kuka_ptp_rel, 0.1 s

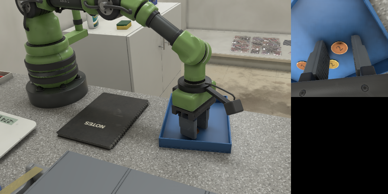R joints 7 83 39 -18 66 -7, 443 -54 18, 2 -1 -100, -30 -95 0, 36. Camera 573 -547 387, -39 78 -49, 91 41 -7

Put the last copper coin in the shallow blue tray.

PTP_REL {A1 -0.04, A2 -2.67, A3 2.42, A4 -0.10, A5 0.30, A6 -0.06}
